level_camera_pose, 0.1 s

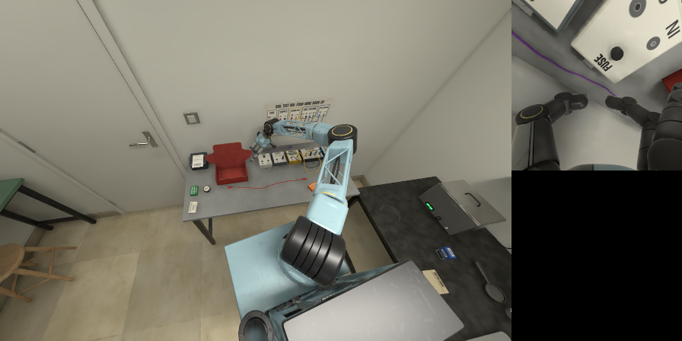R 20 965 920, -31 94 15, -59 -7 -80, 27, tips 0 -26 158, 30 125 157, 0 24 160, -30 124 157. Camera 1026, 0 80 60, 100 0 0
R505741480469594515441493420027t500500500i500500500m500500500r500500500

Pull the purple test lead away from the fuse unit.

R503743480469594515442494419027t500499500r500499501
